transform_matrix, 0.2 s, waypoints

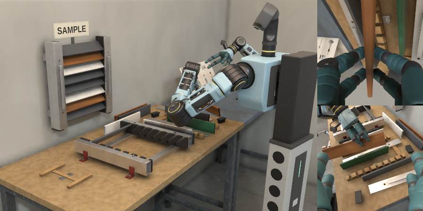R 468 -151 322, 5 88 -48, 98 -13 -13, 112, tips 19 -66 131, 19 66 131, -19 66 131, -19 -66 131. L 452 82 176, 42 -42 -81, 9 90 -42, 4, tips 19 9 130, 19 -10 131, -19 -10 131, -19 10 131. Base. Camera -804 1476 694, 70 -65 -29, -68 -74 1
right matrix: 0.174 0.983 0.050 0.468 0.462 -0.127 0.878 -0.151 0.869 -0.129 -0.477 0.322; gripper: 0.112; thumb: 0.019 -0.066 0.131; index: 0.019 0.066 0.131; middle: -0.019 0.066 0.131; ring: -0.019 -0.066 0.131
left matrix: -0.904 0.090 0.418 0.452 -0.104 0.902 -0.418 0.082 -0.415 -0.421 -0.806 0.176; gripper: 0.004; thumb: 0.019 0.009 0.130; index: 0.019 -0.010 0.131; middle: -0.019 -0.010 0.131; ring: -0.019 0.010 0.131
base: 0.000 0.000 0.000

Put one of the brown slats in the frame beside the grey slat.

right matrix: 0.173 0.984 0.051 0.468 0.463 -0.127 0.877 -0.151 0.869 -0.128 -0.478 0.322
left matrix: -0.868 -0.121 0.482 0.469 -0.322 0.876 -0.359 0.129 -0.378 -0.467 -0.799 0.176; gripper: 0.000; thumb: 0.019 -0.010 0.119; index: 0.019 0.021 0.112; middle: -0.019 0.020 0.112; ring: -0.019 -0.019 0.113
